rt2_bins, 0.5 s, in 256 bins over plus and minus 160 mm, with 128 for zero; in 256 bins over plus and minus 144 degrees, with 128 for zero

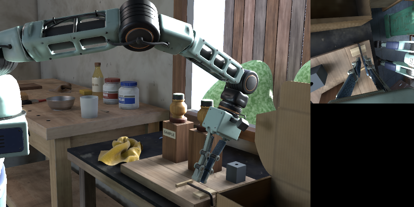R 540 -130 874, -44 -2 -90, -87 -23 43, 13. Base. Camera 37 -978 1260, 39 90 -19, 92 -39 1

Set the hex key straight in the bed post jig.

0 128 128 127 128 128 128 231 128 128 128
